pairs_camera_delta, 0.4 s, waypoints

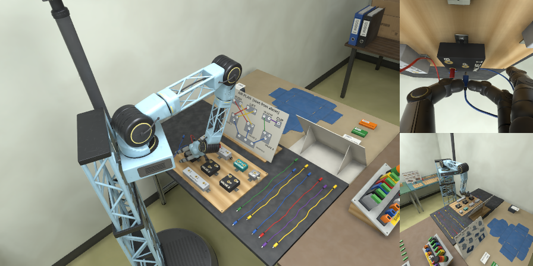R -57 105 1882, -41 11 90, -77 48 -42, 5, tips 0 -16 158, 30 95 176, 0 12 161, -30 95 176. Camera 1393, -11 -75 -66

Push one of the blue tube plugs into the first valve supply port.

position x=+0 y=+2 z=+1 rotation rx=-0.2 ry=+0.1 rz=-0.1 grip=-5 thumb thumb_x=+0 thumb_y=+13 thumb_z=-8 index index_x=+0 index_y=+0 index_z=+0 middle middle_x=+0 middle_y=-21 middle_z=-14 ring ring_x=+0 ring_y=+0 ring_z=+0
